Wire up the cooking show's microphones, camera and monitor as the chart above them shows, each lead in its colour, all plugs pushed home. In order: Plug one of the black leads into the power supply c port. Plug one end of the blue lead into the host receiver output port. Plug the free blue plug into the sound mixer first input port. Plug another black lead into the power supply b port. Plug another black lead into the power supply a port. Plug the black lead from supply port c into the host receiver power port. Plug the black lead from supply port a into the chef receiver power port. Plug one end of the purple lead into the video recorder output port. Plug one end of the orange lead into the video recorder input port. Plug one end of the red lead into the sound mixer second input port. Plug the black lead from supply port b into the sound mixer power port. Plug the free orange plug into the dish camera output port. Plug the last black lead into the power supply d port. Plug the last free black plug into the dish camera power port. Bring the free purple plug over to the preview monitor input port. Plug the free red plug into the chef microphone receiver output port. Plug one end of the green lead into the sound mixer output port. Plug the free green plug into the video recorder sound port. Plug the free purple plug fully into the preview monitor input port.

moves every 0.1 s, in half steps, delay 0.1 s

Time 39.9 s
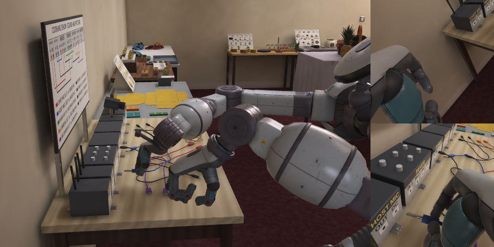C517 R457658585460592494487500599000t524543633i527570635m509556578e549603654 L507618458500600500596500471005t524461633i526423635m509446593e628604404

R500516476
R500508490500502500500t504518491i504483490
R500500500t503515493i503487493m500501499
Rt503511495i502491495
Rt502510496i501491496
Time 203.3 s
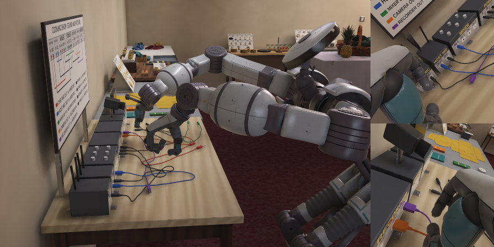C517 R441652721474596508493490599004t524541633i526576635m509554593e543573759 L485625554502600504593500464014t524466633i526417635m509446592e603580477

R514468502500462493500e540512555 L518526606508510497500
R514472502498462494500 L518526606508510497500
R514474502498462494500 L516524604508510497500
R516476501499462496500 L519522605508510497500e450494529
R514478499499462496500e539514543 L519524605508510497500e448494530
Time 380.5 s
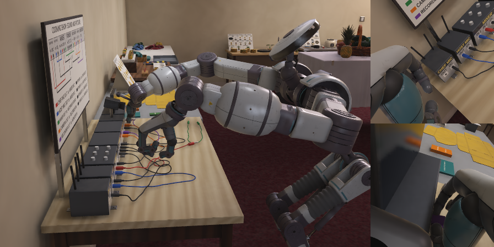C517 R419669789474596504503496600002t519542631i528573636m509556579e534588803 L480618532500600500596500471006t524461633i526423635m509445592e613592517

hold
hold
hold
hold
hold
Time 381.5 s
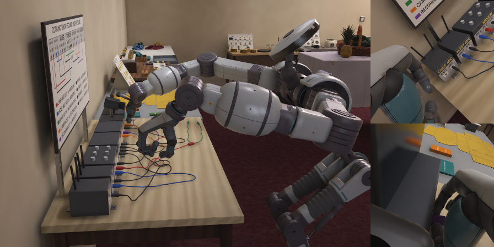C517 R419669789474596504503496600002t519542631i528573636m509556579e534588803 L480618532500600500596500471006t524461633i526423635m509445592e613592517

hold
hold
hold
hold
hold
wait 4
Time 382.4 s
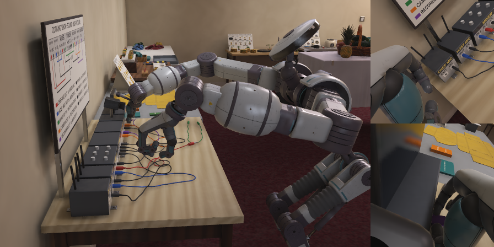C517 R419669789474596504503496600002t518542631i528573636m509556579e534588803 L480618532500600500596500471006t524461633i526423635m509445592e613592517

hold
hold
hold
hold
hold
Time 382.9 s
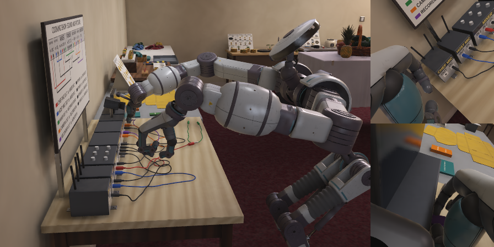C517 R419669789474596504503496600002t518542631i528573636m509556579e534588803 L480618532500600500596500471006t524461633i526423635m509445592e613592517

hold
hold
hold
hold
hold
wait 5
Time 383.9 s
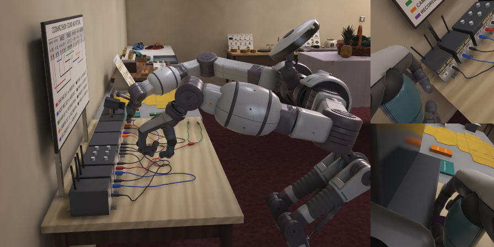C517 R419669789474596504503496600002t518542631i528573636m509556579e534588803 L480618532500600500596500471006t524461633i526423635m509445592e613592517

hold
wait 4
Rt507517493i502479487
hold
hold
hold
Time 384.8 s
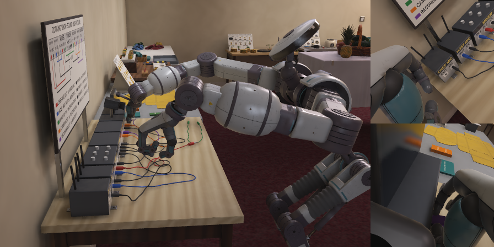C517 R419669789474596504503496600001t518542631i530573636m509556579e534588803 L480618532500600500596500471006t524461633i526423635m509445592e613592517

hold
R502502499
R504504499
hold
R502504499
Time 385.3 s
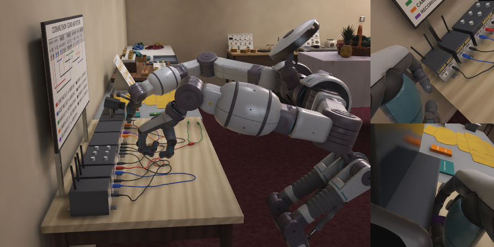C517 R419670789474596504503496600002t518542631i530573636m509556579e534588804 L480618532500600500596500471006t524461633i526423635m509445592e613592517

R499504498
R496504498
R495504496
R495504496
R493504497e497494492
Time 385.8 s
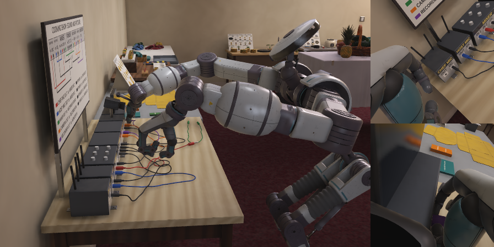C517 R419670789474596504503496600002t518542631i530573636m509556579e534588803 L480618532500600500596500471006t524461633i526423635m509445592e613592517

hold
R493502497t509517493
hold
R495502496
hold
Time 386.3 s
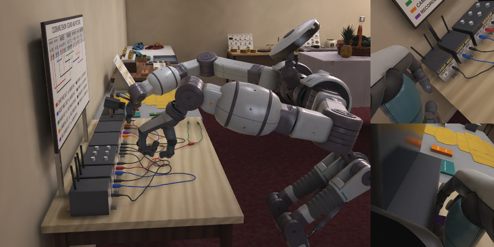C517 R419670789474596504503496600001t518542631i530573636m509556579e533587803 L480618532500600500596500471006t524461633i526423635m509445592e613591517

hold
Rt505509497i500488494
Rt500500501i500499500
Rt500499500i500501500
hold
Rt501499499i500500499
hold
Rt501495501i500504500m500500501
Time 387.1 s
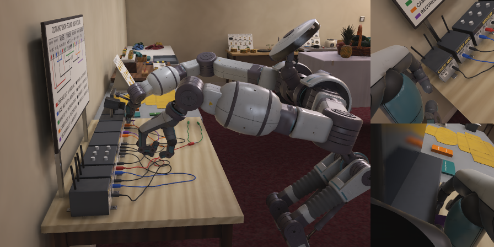C517 R418670789474596504503496600005t517540631i530575636m509556579e533587802 L480618532500600500596500471006t524461633i526423635m509445592e613591517

Rt504490502i499510500m500499506
Rt505490503i496512500m500498509
Rt505496501i494510499m500498509
Rt503501500m499500507
Rt502502500i498498500m499501505
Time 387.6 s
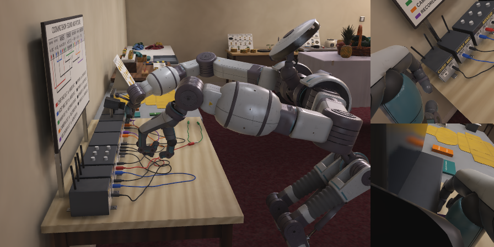C517 R418670789474596504503496600019t522530634i527587635m509554587e533588802 L480618532500600500596500471006t524461633i526423635m509445592e613591517

Rt502502500i500496501
Rt502501500m500500502
Rt502501500i500498500
Rt502501500
R500500503t503501500
R502498506
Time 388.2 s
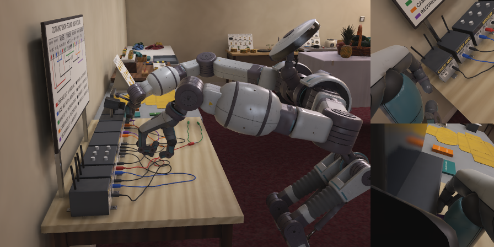C517 R418670789474596504502496600016t523532633i525584635m508554593e533588802 L480618532500600500596500471006t524461633i526423635m509445592e613591517

R510496507
R522496504
R530498503t500499500
R531498502t499499500
R523498501t498499500
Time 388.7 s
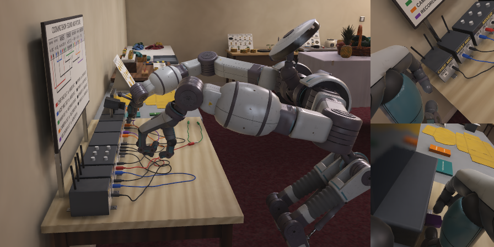C517 R422669790474596504502496600016t526533633i525584635m508554593e536587806 L480618532500600500596500471006t524461633i526423635m509445592e613591517

hold
hold
hold
R501500502
Rt500502500i500498500
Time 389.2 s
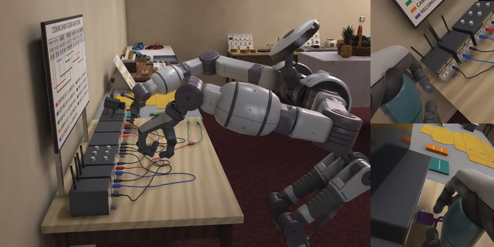C517 R425669790474596504503496600016t524532633i525584635m508554593e537586808 L480618532500600500596500471006t524461633i526423635m509445592e613591517

R504500502t500502499i500498499
R506502501t501507498i501493498m500500497
R506502501t500501500i500499500m500500501
R503500500t501504499i501496499m500500499
Rt500498501i500502501m500500502
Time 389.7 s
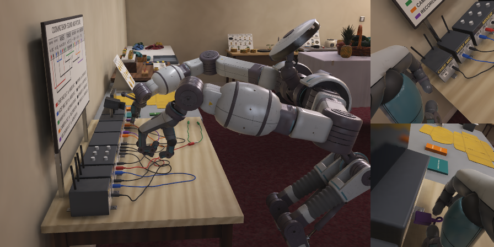C517 R426669790474596504503496600010t525537632i526580634m508554591e538586809 L480618532500600500596500471006t524461633i526423635m509445592e613591517

hold
hold
Rt500501500i500498500
Rt499505500i500495500
hold
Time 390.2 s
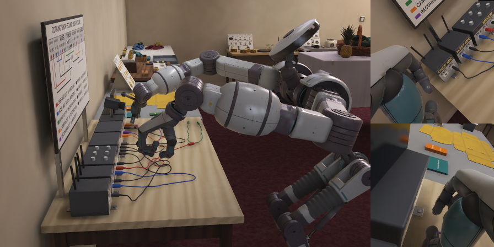C517 R426669790474596504503496600012t525535633i526581635m508554593e538586809 L480618532500600500596500471006t524461633i526423635m509445592e613591517

Rt500503500i501495500
Rt500501500i500495500
Rt500501500i500495500
Rt500502500i500495500
Rt500504500i500495500
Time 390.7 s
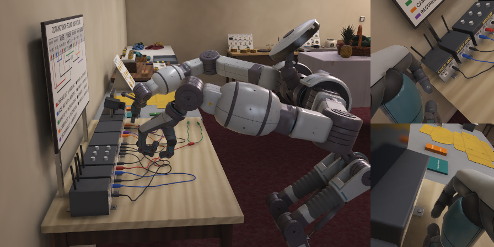C517 R426669790474596504503496600003t524540633i527573635m508554593e538586809 L480618532500600500596500471006t524461633i526423635m509445592e613591517

Rt500504500i500495500
Rt500504500i500495500
Rt500504500i500496500
Rt500504500i500498500
Rt500504500
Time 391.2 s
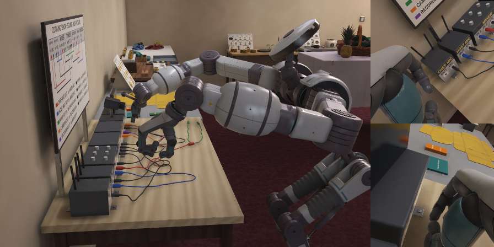C517 R426669790474596504503496600000t524545633i528566636m508554593e538586809 L480618532500600500596500471006t524461633i526423635m509445592e613591517

Rt500504500
Rt500500499i500499499
Rt501505497i501494497m500500498
R499500498t501501499i501497499m500499496
R498500497
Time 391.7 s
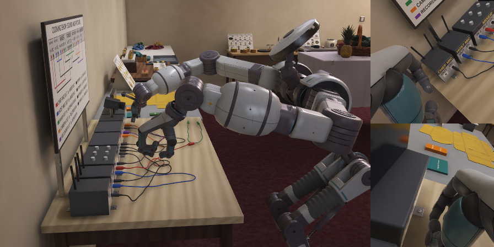C517 R426669790474596504503496600000t524548633i528565635m508554593e538586809 L480618532500600500596500471006t524461633i526423635m509445592e613591517

R496498495m500500496
R496498495m500500497
R495498496m500501497
R494500499m500501498
R493500500
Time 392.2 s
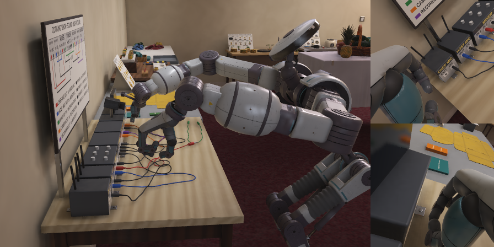C517 R425669789474596504502496600000t524548633i528565636m508554587e537586808 L480618532500600500596500471006t524461633i526423635m509445592e613591517

R494500499
R494498499t500501499i500499499
hold
R500500500
hold
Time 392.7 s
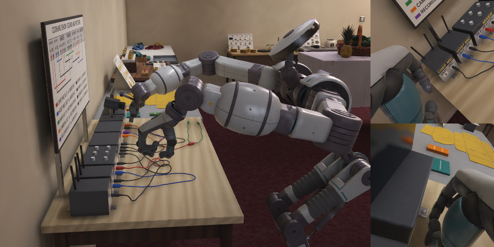C517 R424669789474596504502496600000t524548633i528565635m508555586e536586807 L480618532500600500596500471006t524461633i526423635m509445592e613591517

hold
R516484501
R532470499t500497500i499504500m500500502
R551464482500508500500t500490501i498513500m500500505
R563474461499516498500t500487501i498517500m500500503
R571480438497524500500t500489500m500500503e501480494 Le502500499
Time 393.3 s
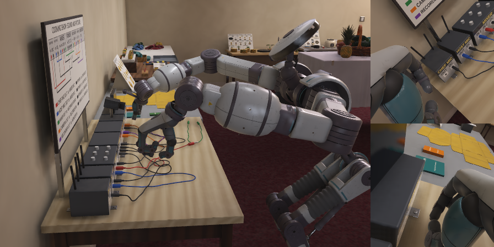C517 R430664788474596505504496600000t524545633i527569635m508554588e540584811 L480618532500600500596500471006t524461633i526423635m509445592e613591517

R576488425497530500500t500494500m500500503
R579488418499532498500
R578490421499532498500m500500502
R567494422497534500500e476490463
R554498424497536500500e470476448
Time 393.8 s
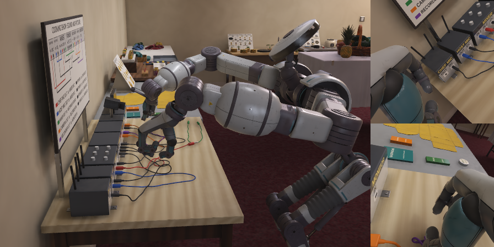C517 R449660770474596510529498596014t524534633i526582635m508554592e539580808 L480618532500600500596500471006t524461633i526423635m509445592e613591517

R537500431498536497500e468476442
R522504442498532497500e469482444
R509506459499524498500e476486453
R504504472499518498500e484486465
Re491494481
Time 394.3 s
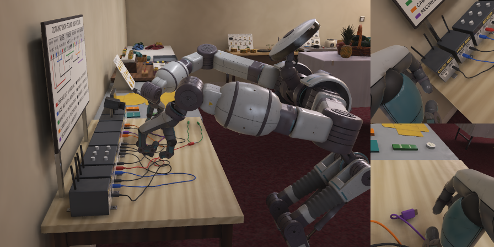C517 R458660755476596515554500584014t524534633i526582635m508554593e532575796 L480618532500600500596500471006t524461633i526423635m509445592e613591517

R501500494
hold
hold
R491512509500506500500t500502500i500498500
R481524519500512500500t500503499i500497499
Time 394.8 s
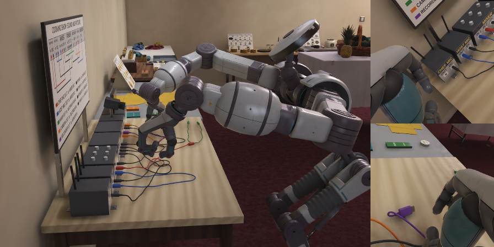C517 R459660753478596516557500582014t524534633i526582635m508554593e531574794 L480618532500600500596500471006t524461633i526423635m509445592e613591517

R472538526500518500500t500501500i500499500
R469540525500518500500t500502499i500497499
R475540520500514500500t501506498i501494498m500500496
R483536515500508503500t500500501i500501500m500500501
R491532509t500498501m500500501
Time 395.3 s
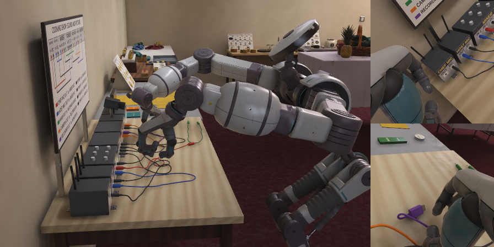C517 R452669759481596518568499573008t524538632i526578634m508554592e528581791 L480618532500600500596500471006t524461633i526423635m509445592e613591517

R495524504
R498514501
hold
hold
hold
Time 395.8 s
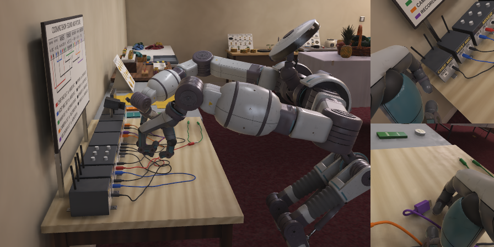C517 R451674760480596519569500573011t524536633i526581635m508554593e527584790 L480618532500600500596500471006t524461633i526423635m509445592e613591517

hold
Rt500504500i500497501
Rt500505500i500496501
Rt500505500i501495500
Ri501495500
Ri501495500
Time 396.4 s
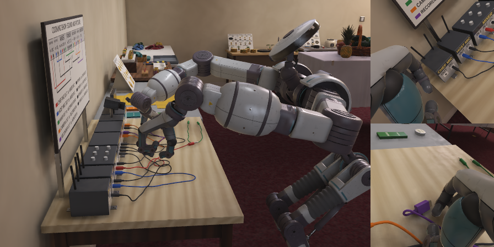C517 R451674760480596519569501573005t525540633i527577636m509554593e527584790 L480618532500600500596500471006t524461633i526423635m509445592e613591517

Rt499502500i500495500
Rt499503500i500495500
Rt500504500i501495500
Rt500504500i500495500
Rt500504500i500495500
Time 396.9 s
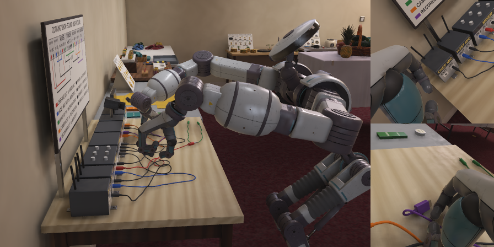C517 R451674760480596519569501573000t524544634i528569636m509554593e527584790 L480618532500600500596500471006t524461633i526423635m509445592e613591517

Rt500504500i501495499
Rt500504500i501495499
Rt500505500
Rt500505499
R503492500t501504497i501496497
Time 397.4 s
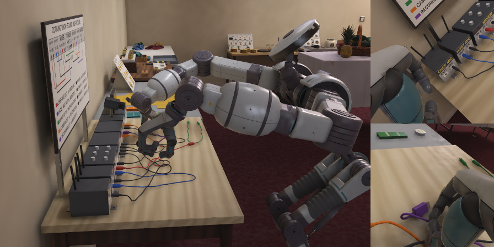C517 R451674760480596519569501573000t524548635i528565636m509554593e527584790 L480618532500600500596500471006t524461633i526423635m509445592e613591517

R506476501t502512493i503488492m500500497
R513462501502496499500t503519488i504482487m500499496e510472510 Le500502500
R521458502502492499500t504522487i505480486e515468517
R528460504500488500500m500500496e521470529
R534464505500484500500m500500496e525472534
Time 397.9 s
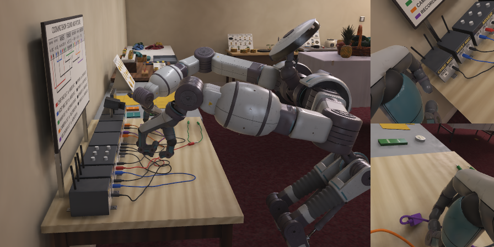C517 R454666760479596519566500575000t524549634i528564636m509554589e529580793 L480618532500600500596500471006t524461633i526423635m509445592e613592517

R535470507500482500500m500500496
R534476505499482498500m500500496
R534482505499482498500m500500496
R534492505502482499500m500500496
R534500505502482499500m500501497
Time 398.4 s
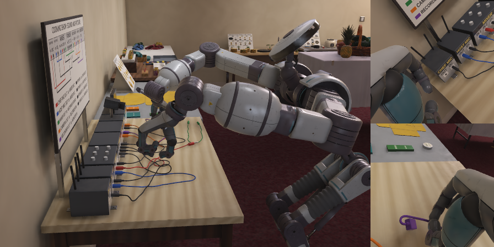C517 R463660761476596514553500585000t524549634i528564636m509554582e536574802 L480618532500600500596500471006t524461633i526423635m509445592e613592517

R534506505500482497500m500501498
R534508505499484498500m500501498
R534508505500484500500m500501499
R534512505500484500500m500501499
R535520504500484500500e520498525
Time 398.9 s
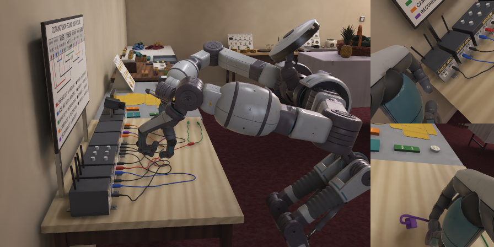C517 R472661763475596511539500592000t524549634i528564636m509555579e542573810 L480618532500600500596500471006t524461633i526423635m509445592e613592517

R535526504499486498500
R534528505500486500500
R532530506500488500500
R532532506500490500500
R531530505499490498500
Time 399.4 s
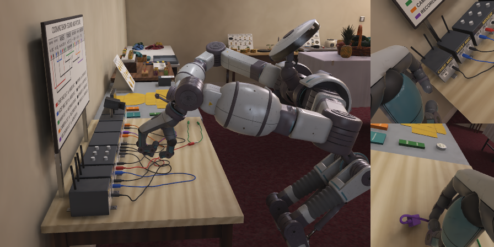C517 R480668764473596508527500596000t524549634i528564636m509556579e547574816 L480618532500600500596500471006t524461633i526423635m509445592e613592517

R531528505499490498500
R530526503500490500500
R527524503500490500500
R520518503
hold
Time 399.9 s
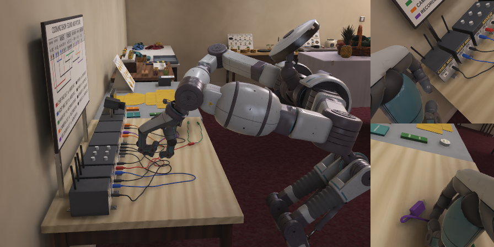C517 R488675764473596505519500598000t524549634i528564636m509556579e550578821 L480618532500600500596500471006t524461633i526423635m509445592e613592517

R502502499500498500500
hold
hold
R500498500499500498500
R498494501496490491500
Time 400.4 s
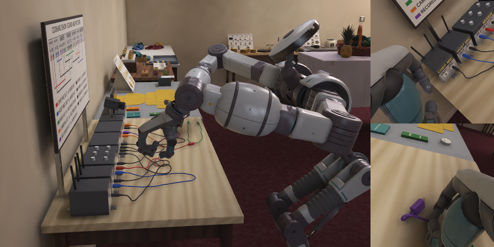C517 R488676764473596505518500598000t524549634i528564636m509556579e550578821 L480618532500600500596500471006t524461633i526423635m509445592e613592517

R497492502491480481500
R495490504491476477500
R494490505491476474500e520516525
R492488503491476474500
R492492503493476473500
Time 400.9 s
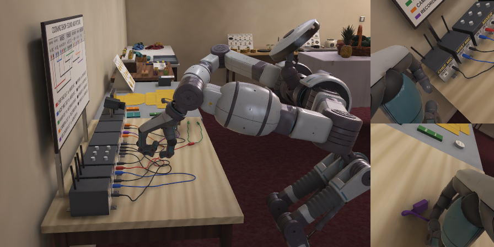C517 R488673764491599495501505600000t524549634i528564636m509556579e554579825 L480618532500600500596500471006t524461633i526423635m509445592e613592517

R491490501494474475500
R491490501494474475500
R490490503497476475500
R487492502498476474500
R486492501498474474500
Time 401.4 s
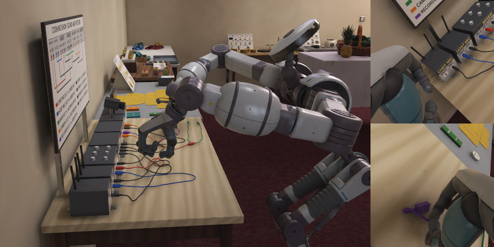C517 R487671765516598491480512597000t524549634i528564636m509556579e555579826 L480618532500600500596500471006t524461633i526423635m509445592e613592517

R486494501500474473500
R487494499501476474500
R487494499504476475500e477486472
R486494498504476475500
R485494496506476474500
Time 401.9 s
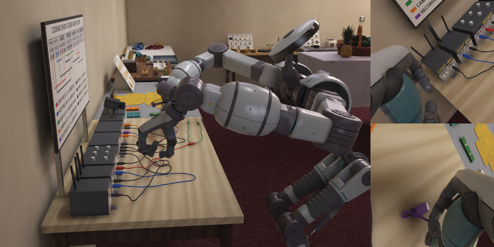C517 R485669765540592498463518591000t524549634i528564636m509556579e550577820 L480619532500600500596500471006t524461633i526423635m509445592e613592517

R485494496507476475500
R485498496508474474500
R485498496508474474500
R484498495510476476500
R483498493511476477500
